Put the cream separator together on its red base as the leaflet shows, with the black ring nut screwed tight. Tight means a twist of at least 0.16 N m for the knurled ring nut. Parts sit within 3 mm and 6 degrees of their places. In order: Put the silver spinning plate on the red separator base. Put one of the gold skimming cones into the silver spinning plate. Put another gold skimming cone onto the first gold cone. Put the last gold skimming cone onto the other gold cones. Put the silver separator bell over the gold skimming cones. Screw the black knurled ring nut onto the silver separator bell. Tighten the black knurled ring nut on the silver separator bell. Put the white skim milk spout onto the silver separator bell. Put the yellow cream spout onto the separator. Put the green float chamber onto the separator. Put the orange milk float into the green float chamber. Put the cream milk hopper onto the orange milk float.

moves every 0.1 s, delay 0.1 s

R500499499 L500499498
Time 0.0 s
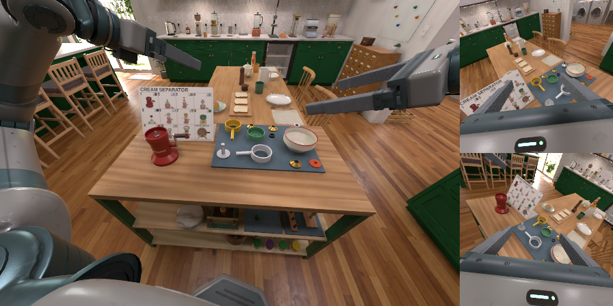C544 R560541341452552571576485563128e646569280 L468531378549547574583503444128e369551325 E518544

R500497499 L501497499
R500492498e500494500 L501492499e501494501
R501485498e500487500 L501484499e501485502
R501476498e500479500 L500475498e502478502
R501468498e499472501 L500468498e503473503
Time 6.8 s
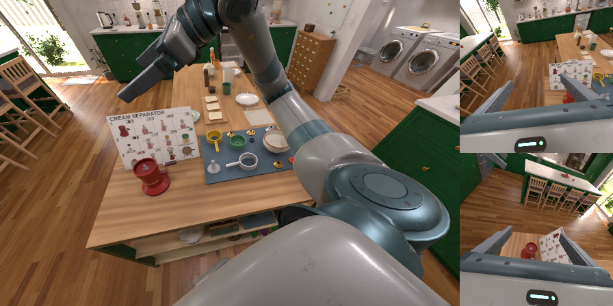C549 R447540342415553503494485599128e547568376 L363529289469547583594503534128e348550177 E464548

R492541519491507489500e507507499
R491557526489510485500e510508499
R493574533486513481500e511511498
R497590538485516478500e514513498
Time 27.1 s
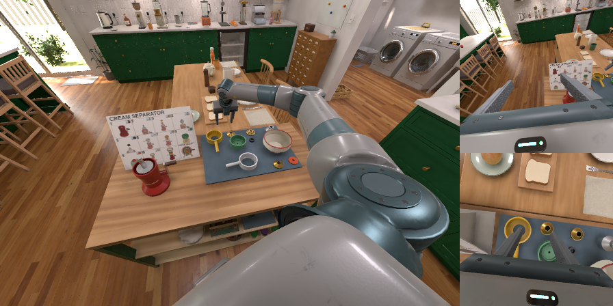C549 R497648444492593535598500522074e571573373 L363529289469547583594503534128e348550177 E464548

R529548527505491501500
R518543517
R510534509
R504524503501499501500
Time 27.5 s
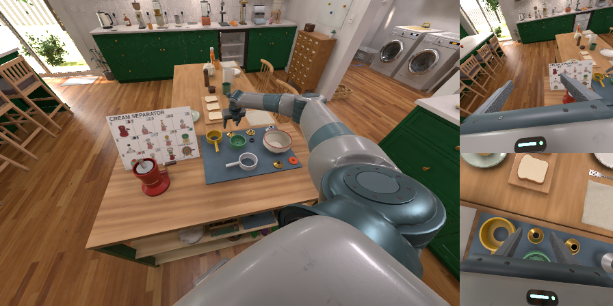C549 R505662452488592538595500531074e574578371 L363529289469547583594503534128e347550177 E464548

R502516501
R501510500
R501506499
hold
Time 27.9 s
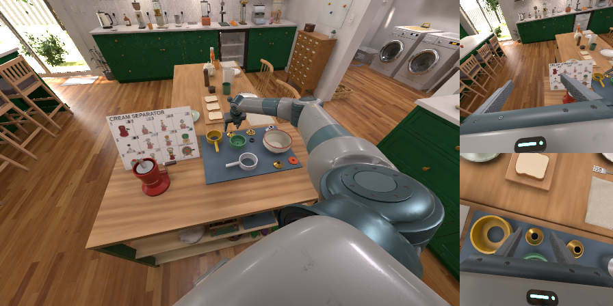C549 R506668453487591539595500531074e573581370 L363529289469547583594503534128e348550177 E464548

R501502499
hold
hold
hold
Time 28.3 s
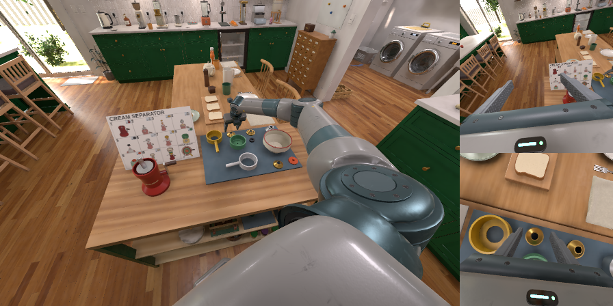C549 R506669453487591539595500531074e573582370 L363529289469547583594503534128e348550177 E464548

hold
hold
R500499499
R499499498
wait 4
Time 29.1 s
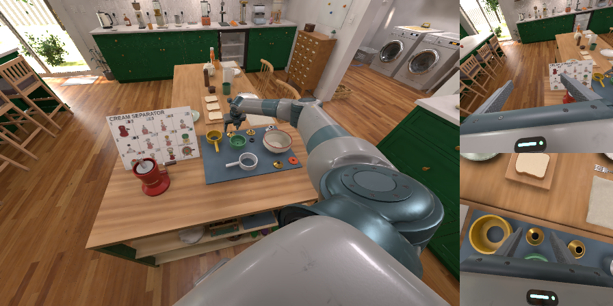C549 R506669453487591539595500531074e573582370 L363529289469547583594503534128e348550177 E464548

R500505498
R499512497
R499519497
R499522497
R500519498
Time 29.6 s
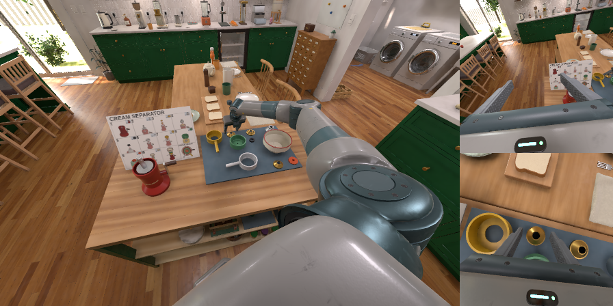C549 R505674453487591538595500531074e572584370 L363529289469547583594503534128e348550177 E464548

R500515498
R501509499
hold
hold
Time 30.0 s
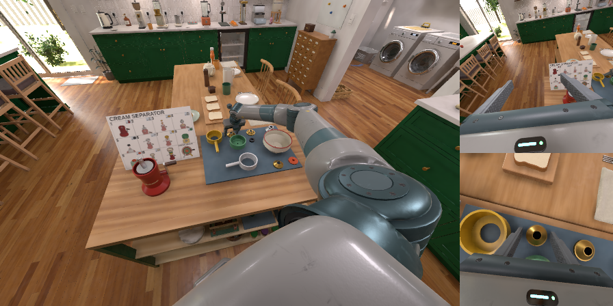C549 R505678452487591538595500531074e571586369 L363529289469547583594503534128e348550177 E464548

hold
R500499499500500500460
R500499499500500500460
R500499499500500500460
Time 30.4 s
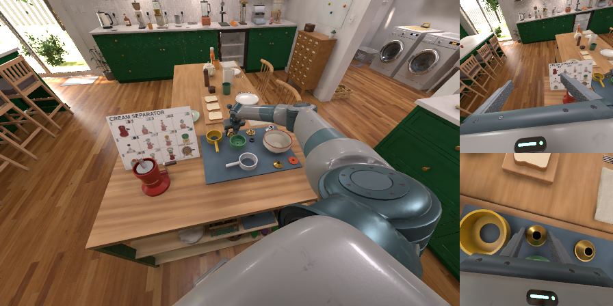C549 R505678452487591539595500531057e570586369 L363529289469547583594503534128e348550177 E464548

R500499499500500500490
R501499499500500500490
R501499499500500500490
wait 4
R500489499
R499477498
R495459495501498500500
R490446489500497500500
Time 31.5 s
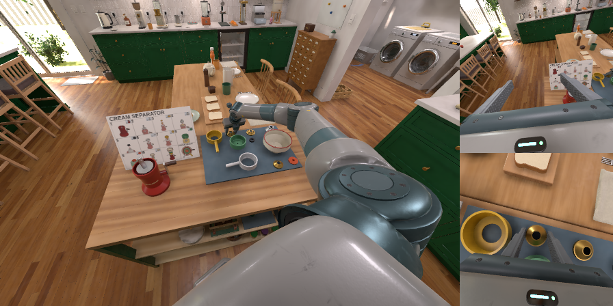C549 R505675452487591539595500531056e571585369 L363529289469547583594503534128e348550177 E464548

R481439480500494500500
R472438472500492500500
R464443464500490500500e503475505
R459448459499489500500
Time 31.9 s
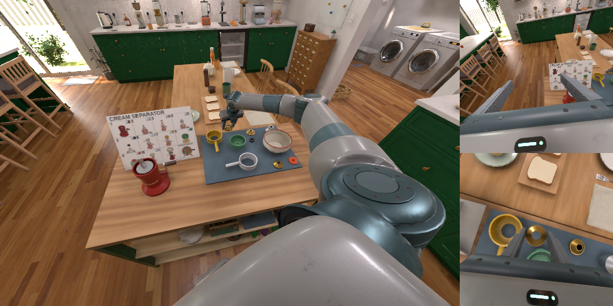C549 R497655445484591538592500538056e576576371 L363529289469547583594503534128e347550177 E464548

R455453456499489500500
R452458453499489500500
R450462451500489500500
R449466449500488500500
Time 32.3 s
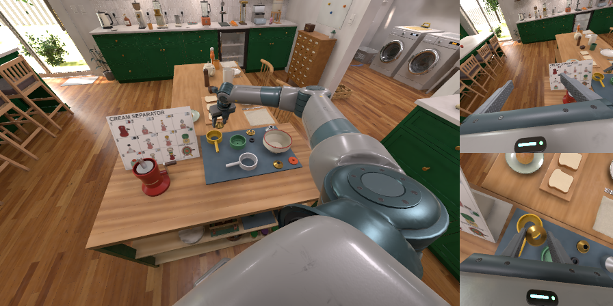C549 R483642432480591536587500549056e574571372 L363529289469547583594503534128e348550177 E464548

R449469449500488500500
R448471448499488500500e470491507
R448474447499489500500e466490507
R447475447499489500500
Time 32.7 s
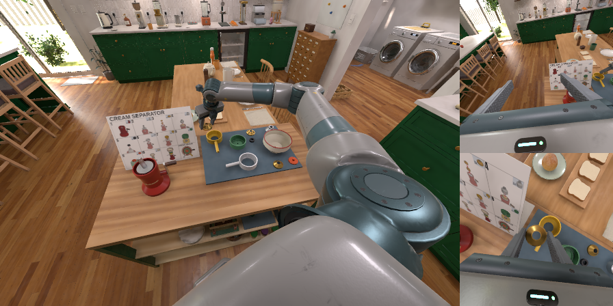C549 R467633416476591533581500559056e567568374 L363529289469547583594503534128e348550177 E464548

R446477446500489500500
R446479446500489500500
R446481446500488500500
R446482446500488501500
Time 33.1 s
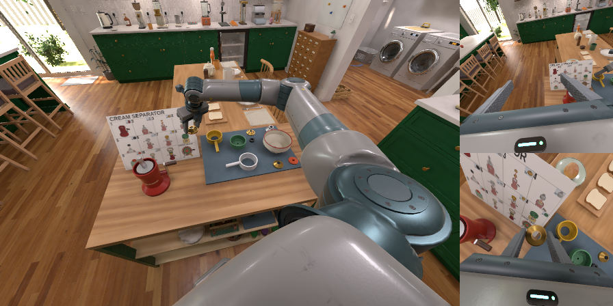C549 R453627402473591531574499567056e558567376 L363529289469547583594503534128e348550177 E464548

R446483446500488501500e451494500
R446484445499489501500
R446485445499489500500
R447486445499489500500
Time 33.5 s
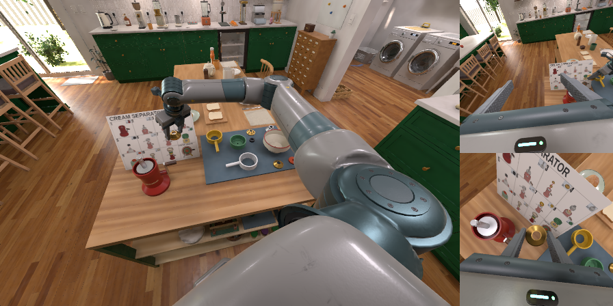C549 R436622386469591527565500576056e543565376 L363529289469547583594503534128e348549177 E464548

R446488445500489500500
R447490445500489501500
R449492448500491501500
R454495453500493501500
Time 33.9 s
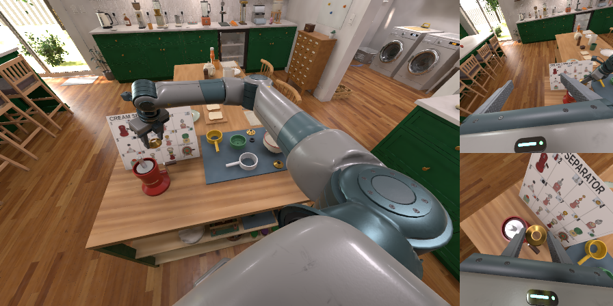C549 R417618367466591522555500583056e522564373 L363529289469547583594503534128e348549178 E464548

R463498462e457498486
R473501472
R485504483
R494506491500499500500
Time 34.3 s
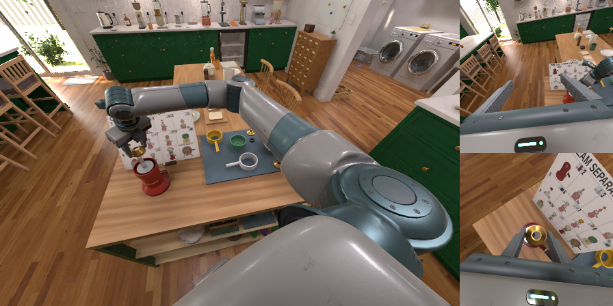C549 R407619357465591521552500585056e511563369 L363529289469547583594503534128e348549178 E464548

R499507497
R501505499
R501503499
R501502499
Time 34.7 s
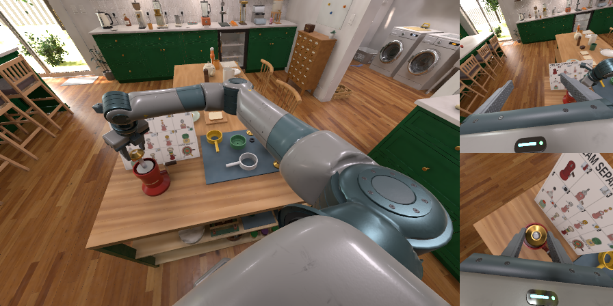C549 R406621356465591521552500586056e510564369 L363529289469547583594503534128e348549178 E464548

hold
hold
R502499500
hold
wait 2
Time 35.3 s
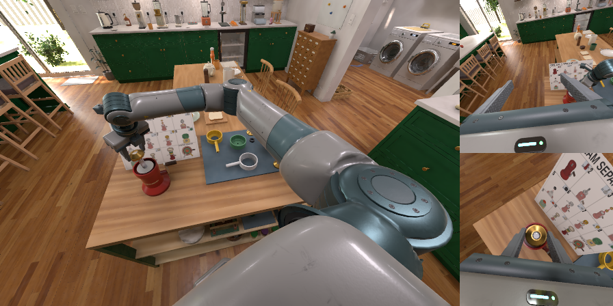C549 R406622356465591521552500586056e510565369 L363529289469547583594503534128e348550178 E464548

hold
R502499500
R503499500
hold
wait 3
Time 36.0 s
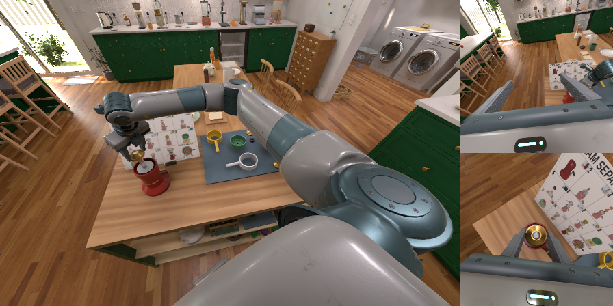C549 R406622356465591521552500586056e511565369 L363529289469547583594503534128e348550178 E464548

R501507500
R501518500
R501532500
R501541500
R502542500
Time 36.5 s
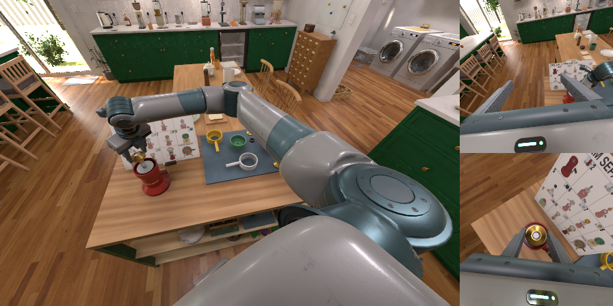C549 R406626356465591521552500586056e511568368 L363529289469547583594503534128e348550178 E464548

R502538500
R502529499
R502521499
hold
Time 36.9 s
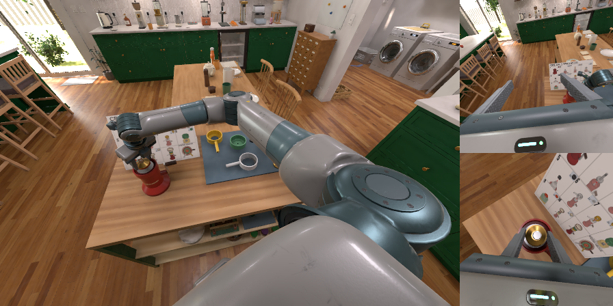C549 R406638356465591521552500586056e511575367 L363529289469547583594503534128e348550178 E464548

R501505500
R501501500
hold
hold
R502500500500500500510
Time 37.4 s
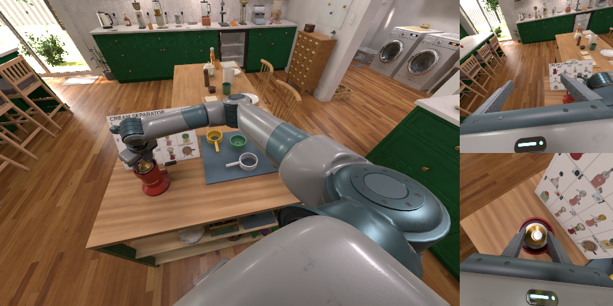C549 R406642357465591521552500586056e511577367 L363529289469547583594503534128e348550178 E464548

R502500500500500500508
hold
hold
R501493499
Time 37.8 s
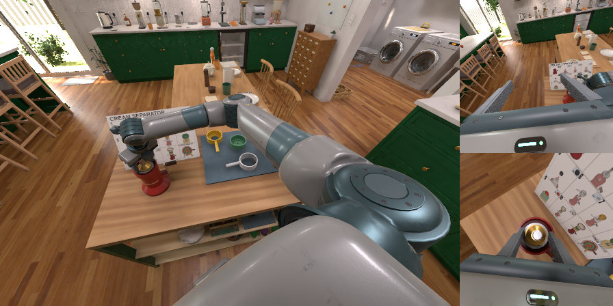C549 R406642357465591521552500586064e511577367 L363529289469547583594503534128e348550178 E464548

R501484499
R501469499
R501456500
R503450501
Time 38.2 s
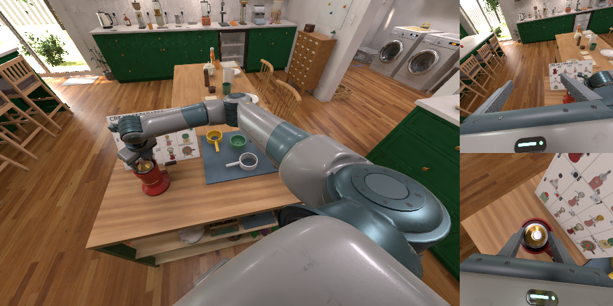C549 R406637356465591521552500586064e511573367 L363529289469547583594503534128e348550178 E464548

R507453504e503470506
R517463511500501500500e512477508
R530475522500502500500e528484512
R543485532500504500500e541493514
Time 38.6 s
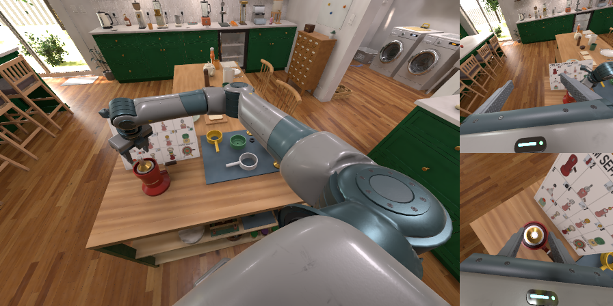C549 R408623358465591521552500585064e515565370 L363529289469547583594503534128e348550178 E464548

R553493540500506500500e551496515
R559498543500508500509
R562502545500509500500
R563504546500509500500
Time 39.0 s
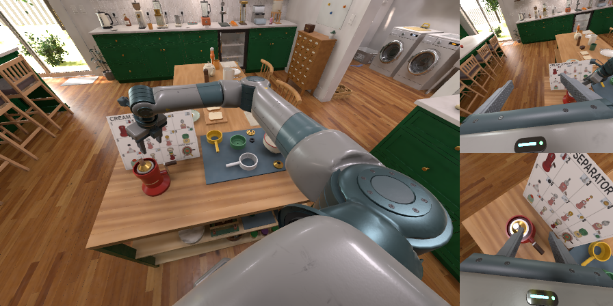C549 R424621370466591523557500582073e531565375 L363529289469547583594503534128e348550177 E464548

R563506546500510500500
R563507546500510500500
R562508546500510500500e558500501
R562509546500510500500
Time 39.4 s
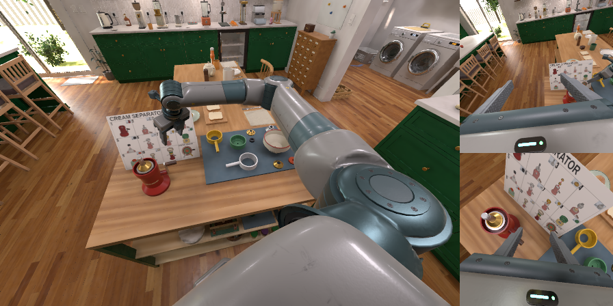C549 R442623384469591527565500576073e550566376 L363529289469547583594503534128e348550177 E464548

R563511546500510499500
R563512546500510499500
R563512546500510499500
R562512546500510500500
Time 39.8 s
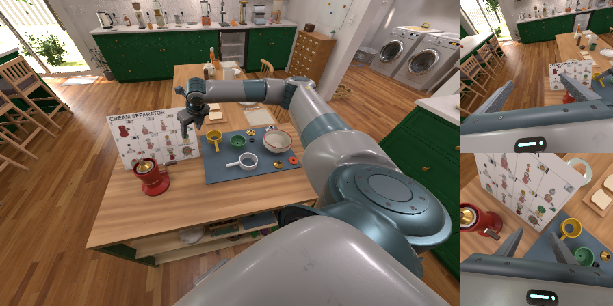C549 R459626397472591529572500569073e563566375 L363529289469547583594503534128e348550177 E464548

R561513545500510500500
R561515545500510500500e542502489
R561515545500510500500e538500489
R562516545501510500500e535499489
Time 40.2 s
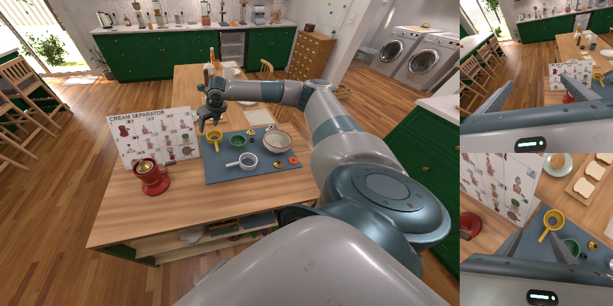C549 R479631413475591532580500560073e581567371 L363529289469547583594503534128e348550177 E464548

R561517545501510500500
R561518545501510500500
R560519544500510500500
R560521544500510500500
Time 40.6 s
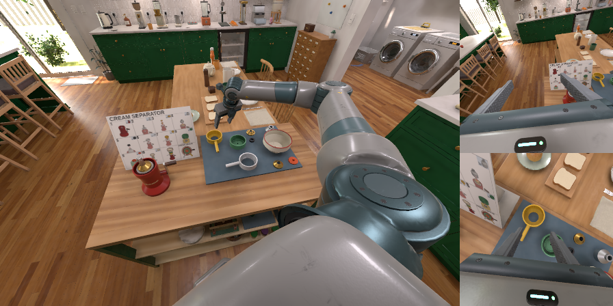C549 R496636425478591534585500553073e589567368 L363529289469547583594503534128e347550177 E464548

R560522543500510500500
R559524543501510500500
R559526542501510500500
R557529542501510500500e504506497
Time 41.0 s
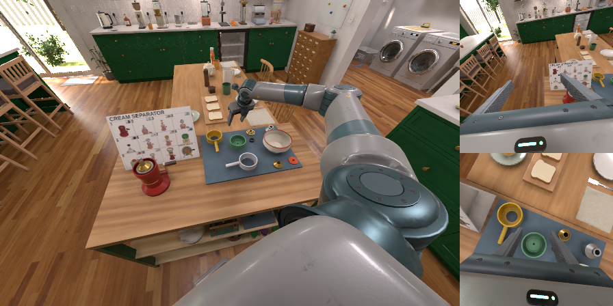C549 R516644440482591536591501542073e596569365 L363529289469547583594503534128e347550177 E464548

R556533540501509500500
R552536537501508499500
R545540532501507499500
R534539524
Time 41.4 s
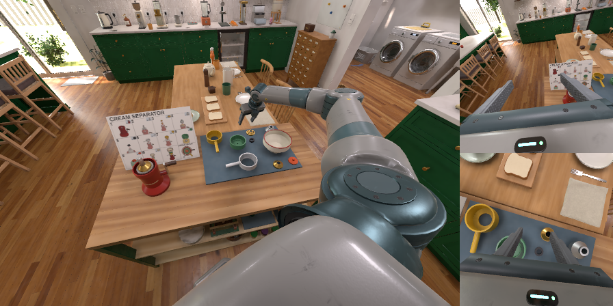C549 R533655453486592538594501534073e596572364 L363529289469547583594503534128e347550177 E464548

R522534515
R512526508
R505518502
R501512500
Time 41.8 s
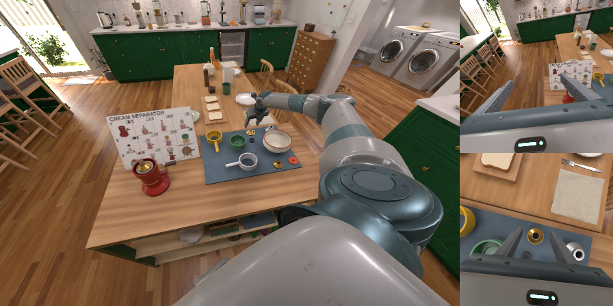C549 R540665458488592538595500531073e594576364 L363529289469547583594503534128e347550177 E464548

R501508499
R500505499
hold
R500501499
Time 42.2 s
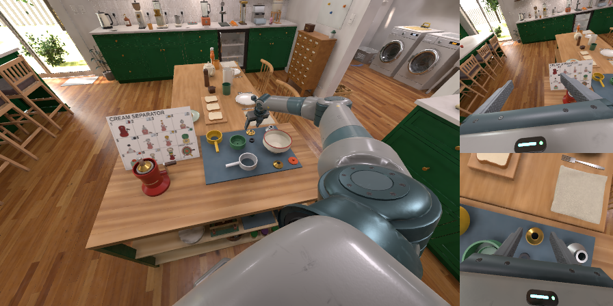C549 R540668458488591539595500531073e592578365 L363529289469547583594503534128e347550177 E464548

hold
hold
hold
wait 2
R499498499
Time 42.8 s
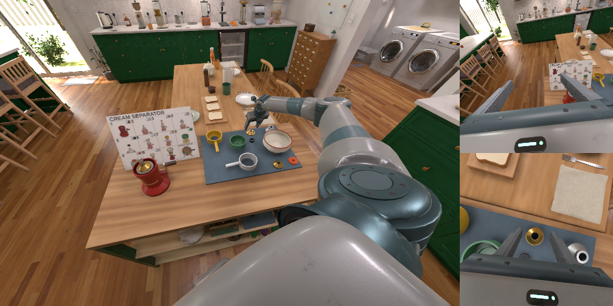C549 R540669458488591539595500531073e592578365 L363529289469547583594503534128e347550177 E464548

R499498498
hold
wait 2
R499505498
R499512498
